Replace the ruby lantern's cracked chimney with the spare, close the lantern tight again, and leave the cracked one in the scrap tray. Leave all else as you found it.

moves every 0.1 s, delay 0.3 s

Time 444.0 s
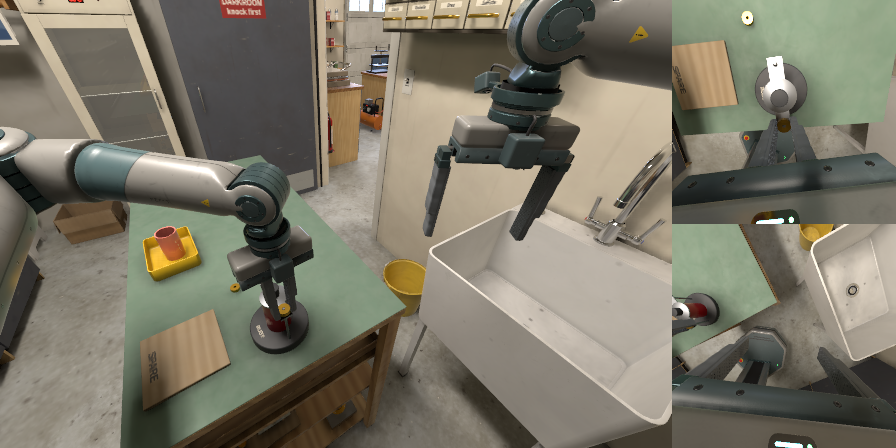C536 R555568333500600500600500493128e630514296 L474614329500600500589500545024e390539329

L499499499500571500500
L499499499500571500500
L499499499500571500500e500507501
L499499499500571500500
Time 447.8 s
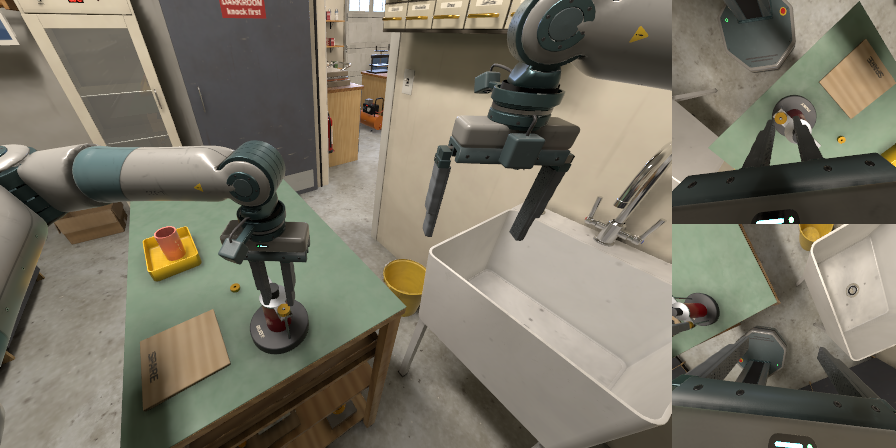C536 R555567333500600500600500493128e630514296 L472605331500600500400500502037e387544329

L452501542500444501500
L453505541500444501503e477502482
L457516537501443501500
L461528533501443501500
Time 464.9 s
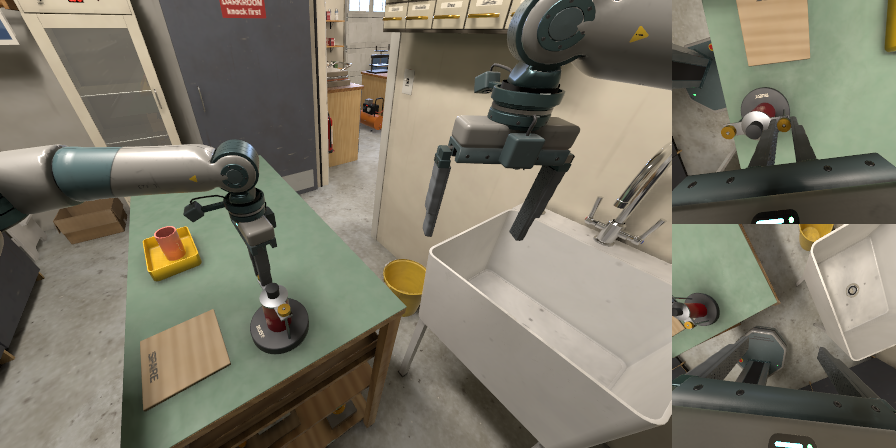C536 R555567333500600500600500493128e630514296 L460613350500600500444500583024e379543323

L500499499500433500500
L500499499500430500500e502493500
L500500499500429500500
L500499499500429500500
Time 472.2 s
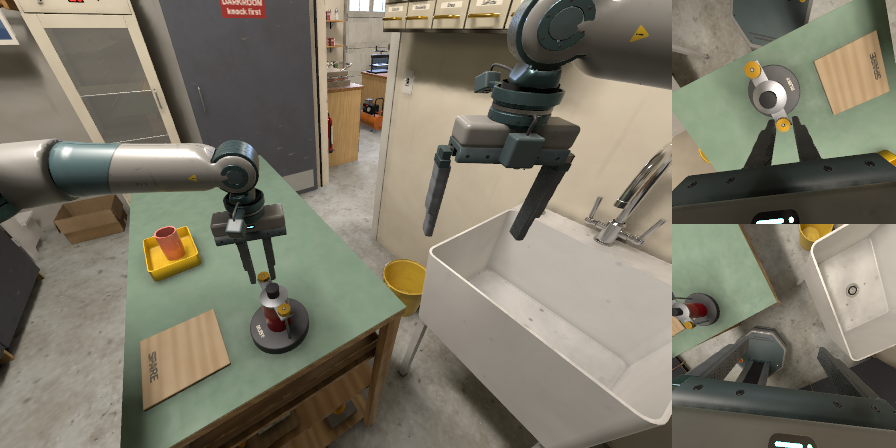C536 R555567333500600500600500493128e630514296 L459614351500600500407500463031e379540323

L500499499500429500500
L500499499500429500500e502494500
L500499499500429500500
L500499499500429500500
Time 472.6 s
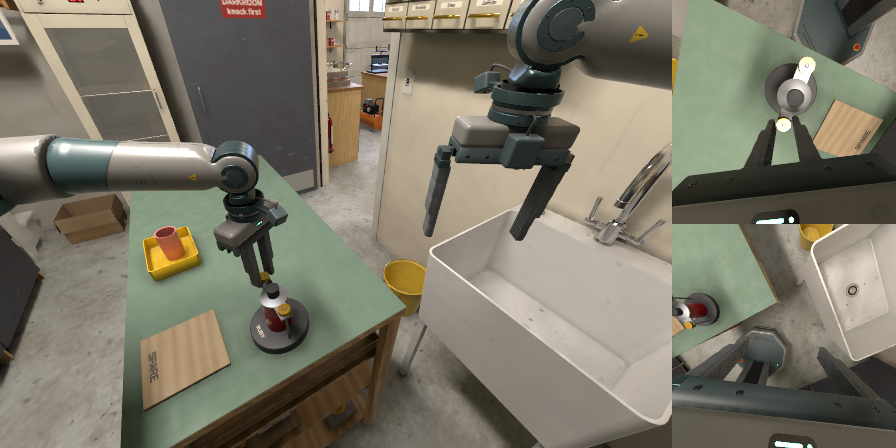C536 R555567333500600500600500493128e630514296 L459614350500600500465500406031e380538322

L500499499500429500500e502493500
L500499499500429500500
L500499499500429500500
L500499498500429500500e503493500
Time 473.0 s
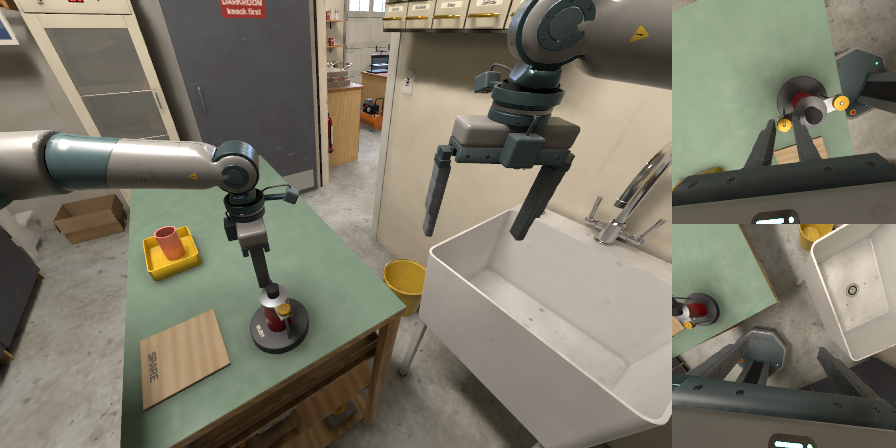C536 R555567333500600500600500493128e630514296 L459614351500600500554500416031e380535322

L500499499500429500500
L500499499500429501500
L500499499500429501500e503491500
L500499499500429501500
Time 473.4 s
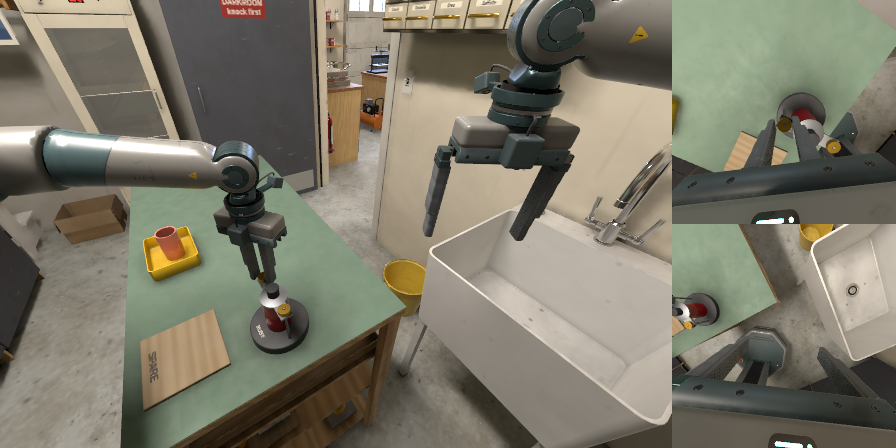C536 R555567333500600500600500493128e630514296 L459614350500600500596500474031e380533322

L500499499500429500500
L500499499500430500500e504492500
L500499499500433500500
L500499499500452500500
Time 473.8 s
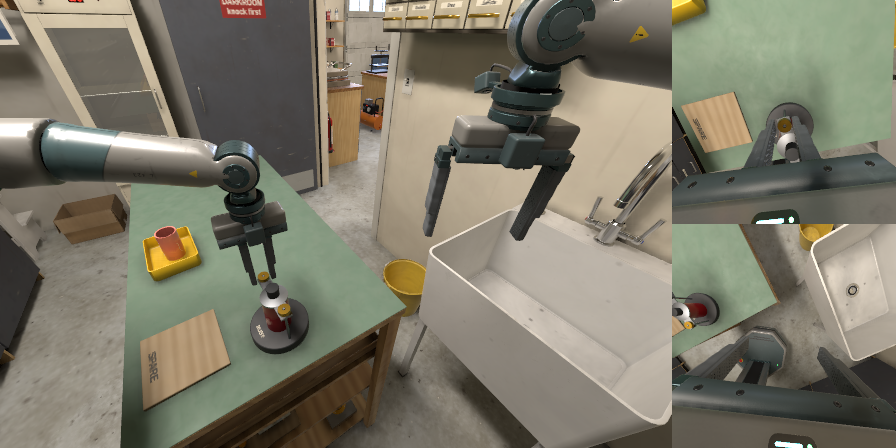C536 R555567333500600500600500493128e630514296 L459614351500600500578500562031e381530322

L500499499500478500488
L500499498500515500500
L500499499500544500500
L500499499501562500500e500507502
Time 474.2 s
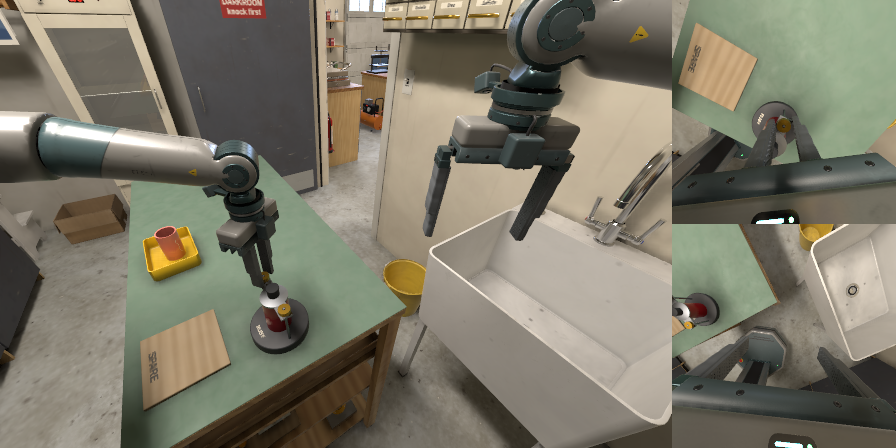C536 R555567333500600500600500493128e630514296 L459614351500600499530500595031e382527321

L500499499501569500500
L500499499501571500493
L500499499500571500504
L500499499500571500500e499508502
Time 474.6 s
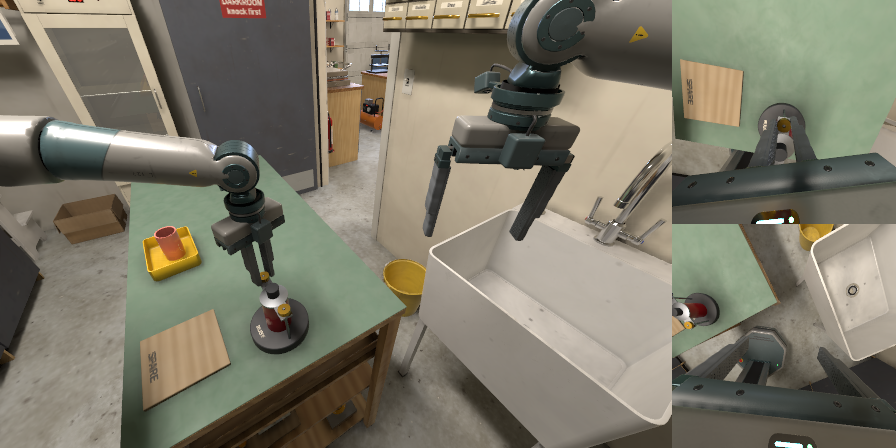C536 R555567332500600500600500493128e630514296 L459614351500600500577500563024e381529321

L499499498500571500500
L499499498500571500500
L499499498500571500500e500508502
L499499499500571500500
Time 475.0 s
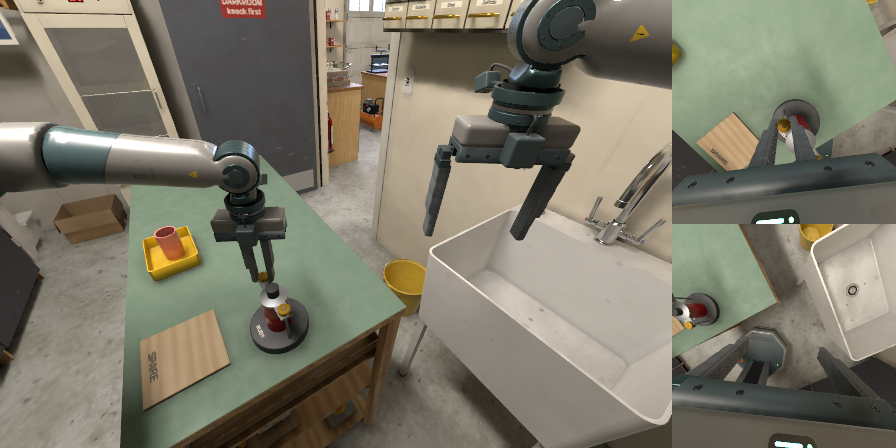C536 R555567332500600500600500493128e630514296 L460614351500600500599500485024e381532322

L499499499500571500500
L499499499500571500500e499507501
L499499499500571500500
L499499499500571500500
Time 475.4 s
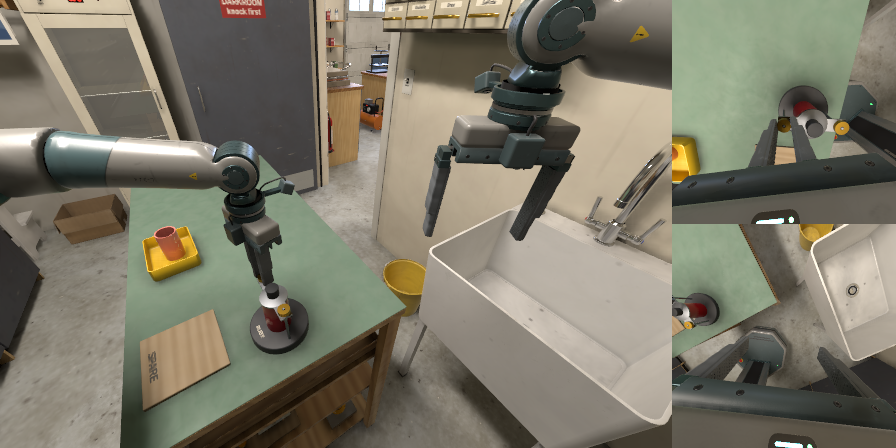C536 R555567332500600500600500493128e630514296 L460614350500600500564500423024e380534322

L499499499500571500500e498507501
L498499499500571500500
L498499499500571500500
L499499500500571500500e499506501
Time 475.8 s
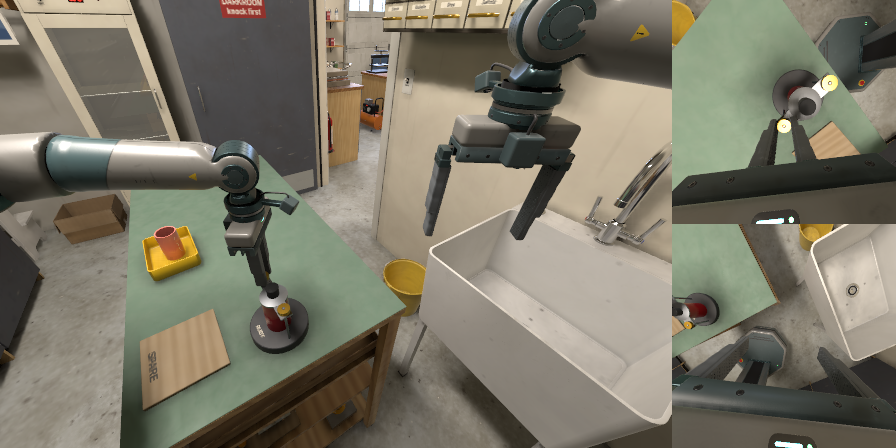C536 R555567333500600500600500493128e630514296 L460614350500600500486500401024e380537322

L499499500501571500500
L499499500501571500500
L499499500501571500500e502505502
L499499500500570500500
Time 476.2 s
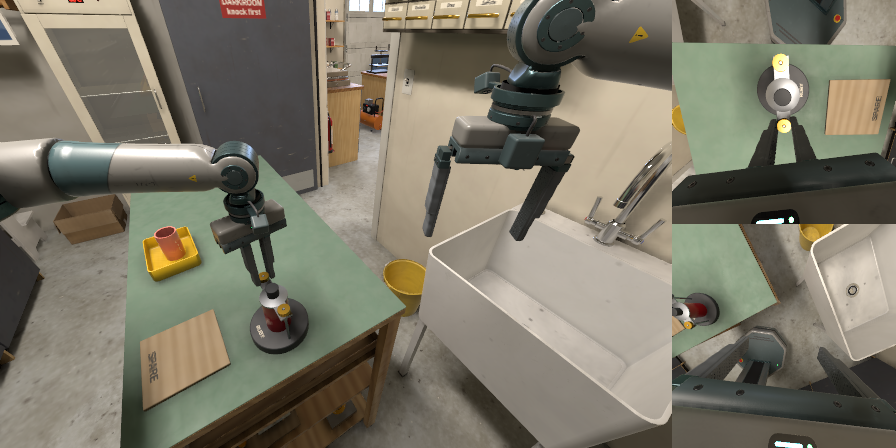C536 R555567333500600500600500493128e630514296 L460614350501600499412500453024e379539323

L499499500500570500500
L499499500500571500500e501506502
L499499500501567500500
L500499500501548500500
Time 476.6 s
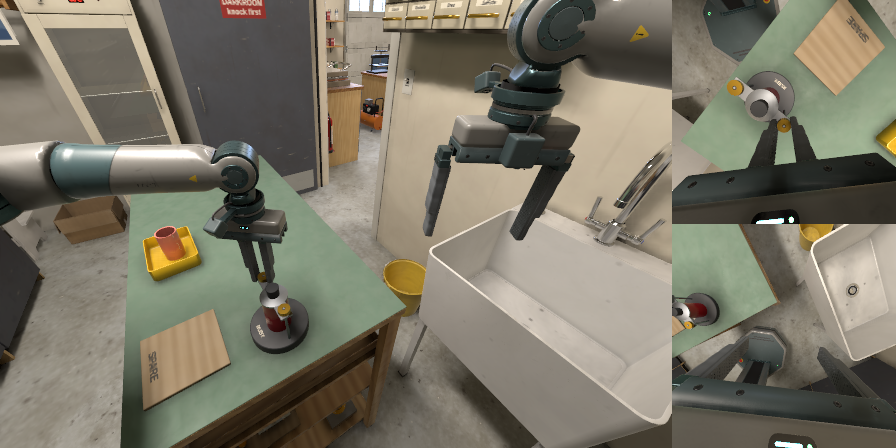C536 R555567333500600500600500493128e630514296 L459614350500600499405500533024e379541323

hold
L500499500500509500500
hold
hold
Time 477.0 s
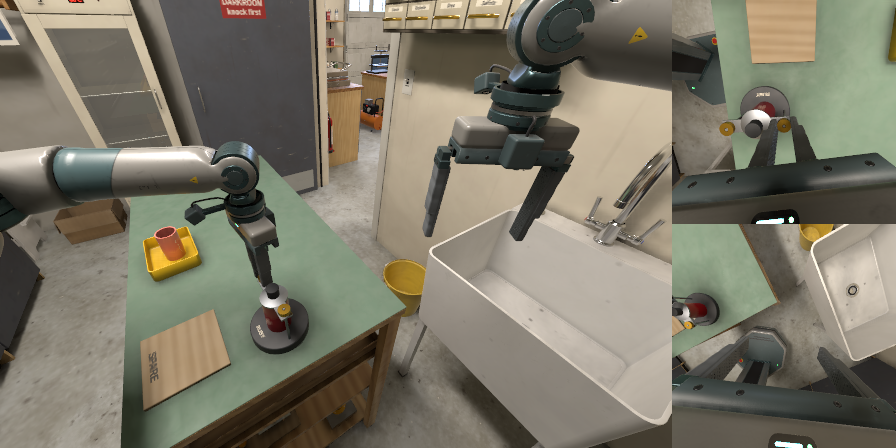C536 R555568333500600500600500493128e630514296 L459614350500600499442500581024e379543323

hold
L500499500500477500510
L500499500500455500507e501496500
L500499499500438500500
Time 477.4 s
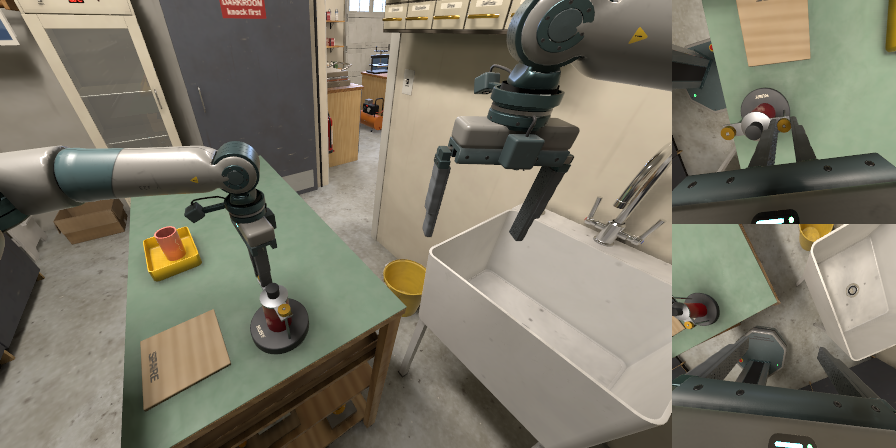C536 R555568333500600500600500493128e630514297 L459614350500600499444501583024e379543323

L500499498500433500500
L500499498500432500500e502494500
L500500498500432500500
L500499499500432500500
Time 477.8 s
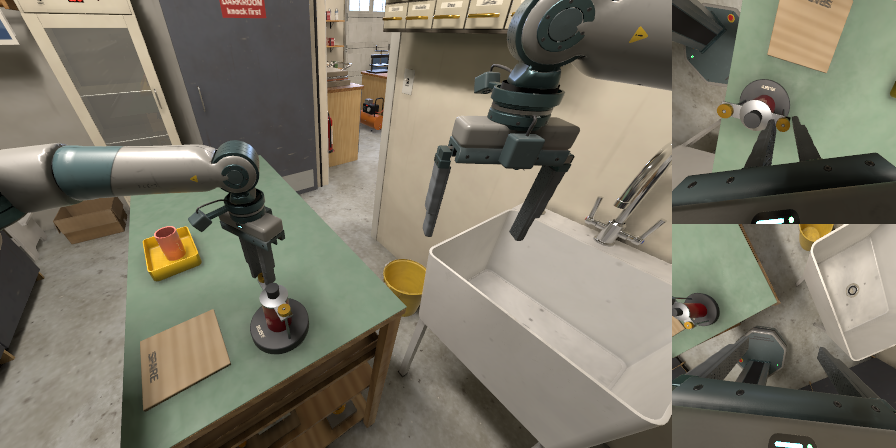C536 R555567333500600500600500493128e630514296 L460614351500600500411500546031e379542323

L500499499500432500500e501496500
L500499499500431500500
L500499499500431500500e502493500
L500499499500432500500
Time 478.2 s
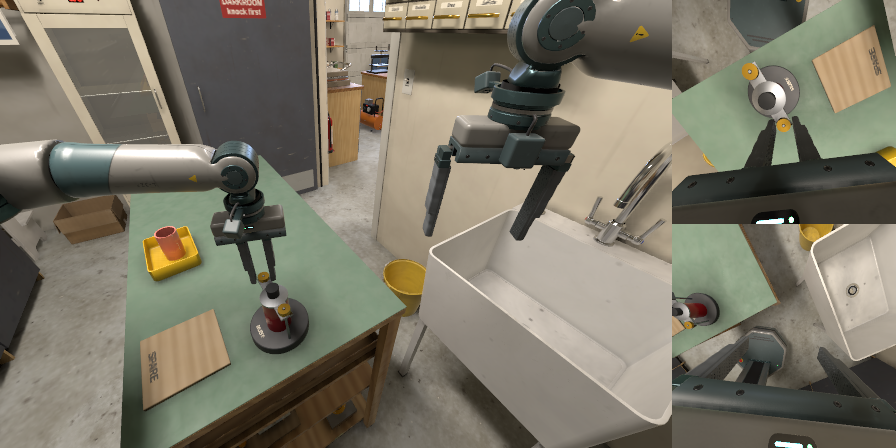C536 R555567333500600500600500493128e630514296 L459614351500600500409500459031e379540323

L500499499500432500500
L500499499500432500500e502494500
L500499499500432500500
L500499499500432500500
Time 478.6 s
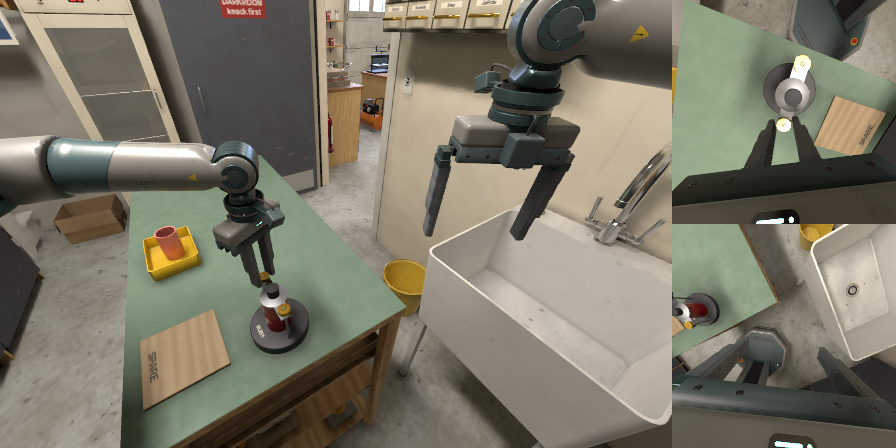C536 R555567333500600500600500493128e630514296 L459614351500600500466500406031e379538322

L500499499500432500500e504494501
L500499499500432500500
L500499499500432500500
L500499498500431500500e503493500
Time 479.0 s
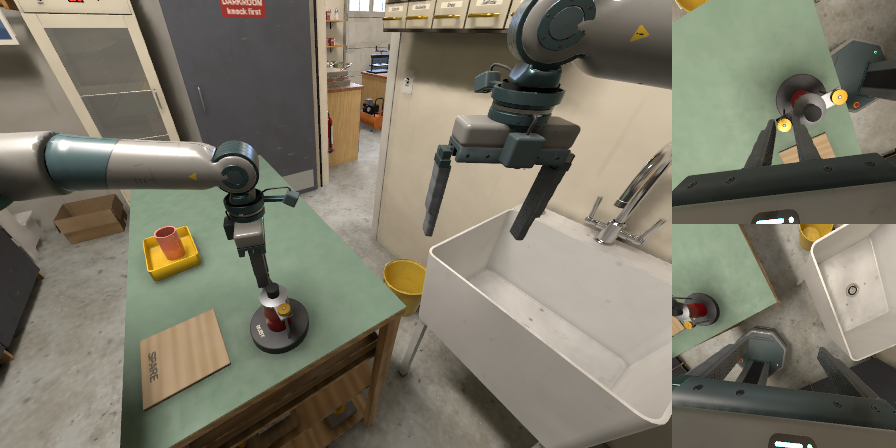C536 R555567333500600500600500493128e630514296 L459614351500600500535500406031e380536322

L500499498500431501500
L500499499500432501500
L500499499500432500500
L500499499501432500500e503492500
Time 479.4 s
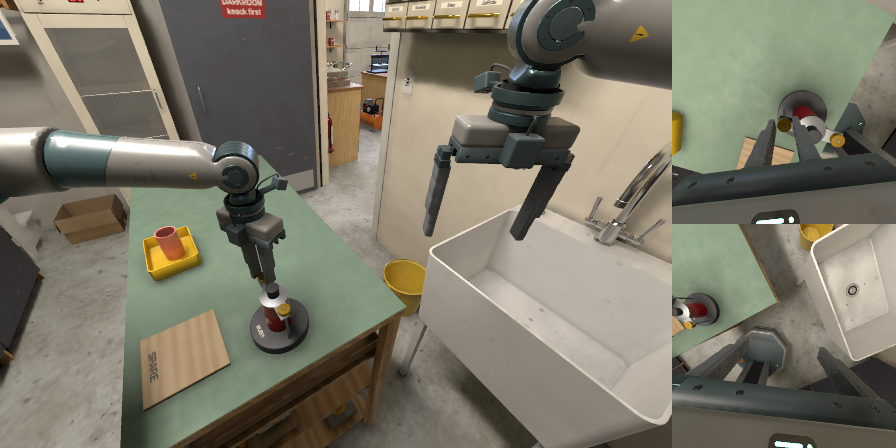C536 R555567333500600500600500493128e630514296 L459614351500600500592500460031e380534322

L500499499500432500500
L500499499500432500500
L500499499500435500500e504492500
L500499499500454500500
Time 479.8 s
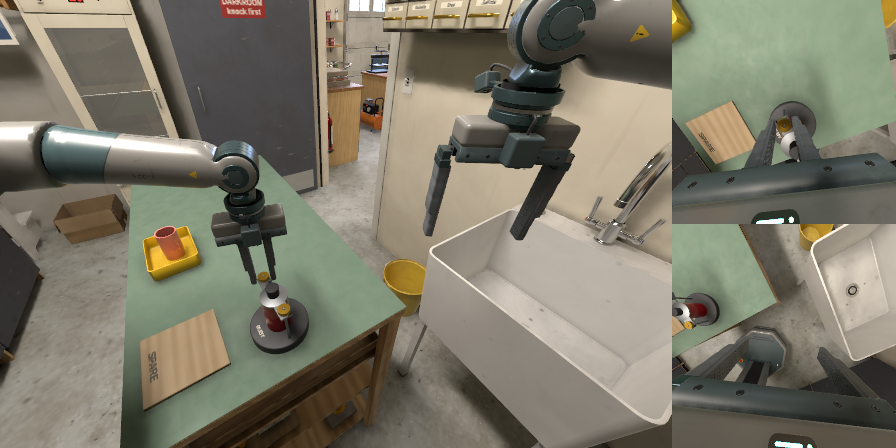C536 R555567333500600500600500493128e630514296 L459614350500600500588500547031e381530322

L500499499500479501488
L500499499500515500500
L500499499500544500500
L500499499500563500500
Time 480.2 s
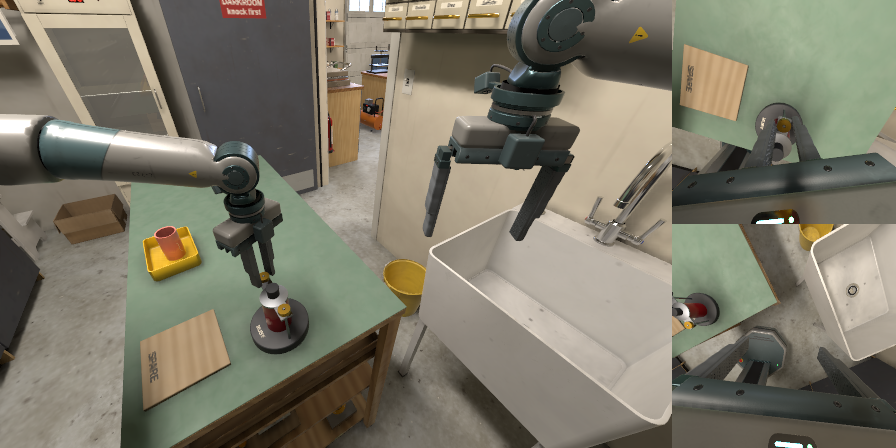C536 R555567333500600500600500493128e630514296 L459614351500600500549500587030e382528321

L500499499500569500493e499508502
L500499499500571500504
L500499499500571500500
L499499499500571500500e499510502
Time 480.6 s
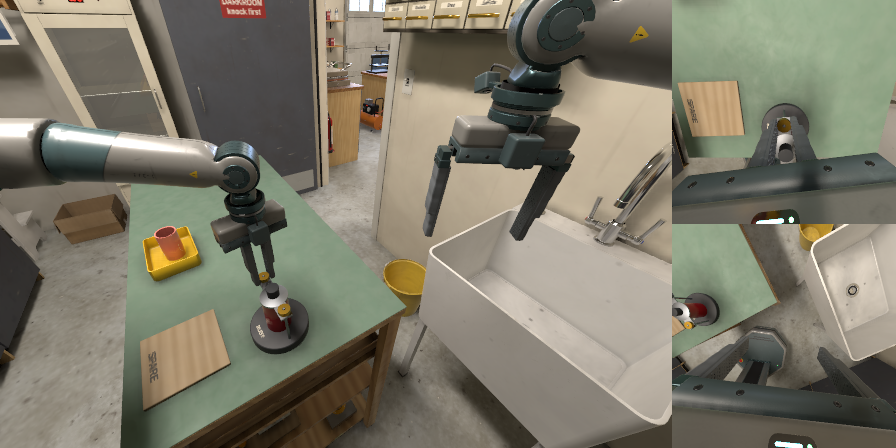C536 R555567333500600500600500493128e630514296 L460614351500600500589500546024e381531322

L499499498500571500500
L499499499500571500500e498507501
L499499499500571500500
L499499499500571500500
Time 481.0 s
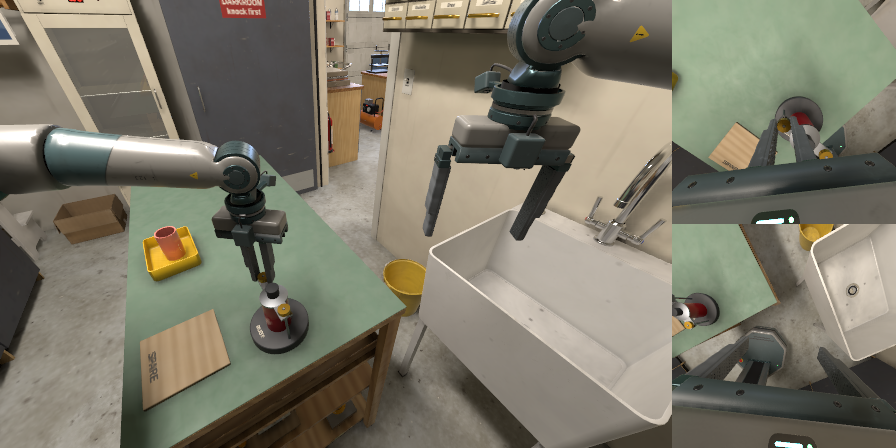C536 R555567332500600500600500493128e630514296 L460614351500600500597500475024e381533322

L499499499500571500500e499507501
L499499499500571500500
L499499499500571500500
L499499499500571500500e499507501
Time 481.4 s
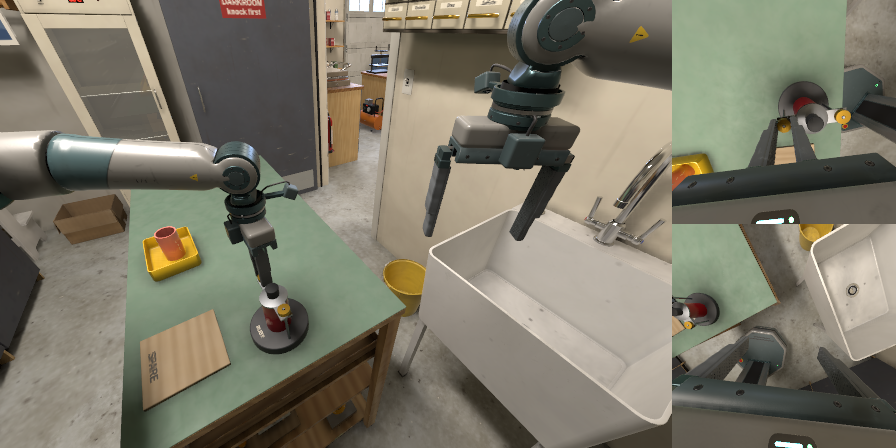C536 R555567332500600500600500493128e630514296 L460614351500600500537500407024e380536323

L499499499500570500500
L499499499500561500500
L499499500500551500500e500504501
L499499500500543500500
